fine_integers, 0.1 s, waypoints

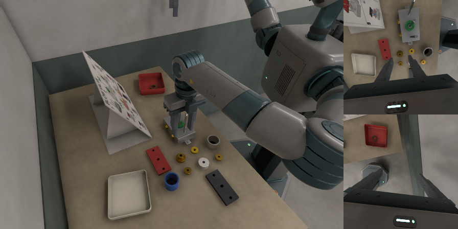R 521 -500 346, 0 0 -100, 0 -100 0, 128. L 590 196 162, 0 0 -100, -94 -35 0, 54. Base. Camera 705 638 694, -12 -70 -71, -99 15 2
52144,-50043,34635,-31394,-1,25,12800,58958,19592,16247,25764,-17951,47,5401,0,0,0

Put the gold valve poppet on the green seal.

52169,-50062,34636,-31408,-3,12,12800,59208,21405,9563,25800,-17974,60,5401,-24,20,-1
